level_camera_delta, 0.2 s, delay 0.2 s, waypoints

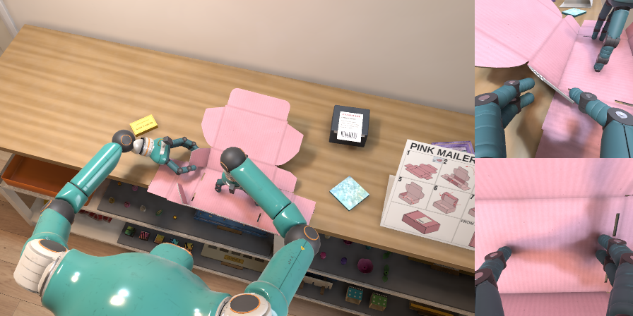R -51 1441 777, 3 100 7, 95 -1 -31, 119, tips 0 -68 146, 12 67 147, -12 67 147. L -199 1414 896, 87 49 0, -5 9 -99, 47, tips 0 30 144, 12 -34 146, -12 -35 146. Base. Camera 1459, -3 84 54, 100 4 0

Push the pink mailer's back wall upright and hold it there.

R500511497500500500485t500507501i500499500m500486503 L543514499500499500533t500519501i500486501m500487501 B500500500
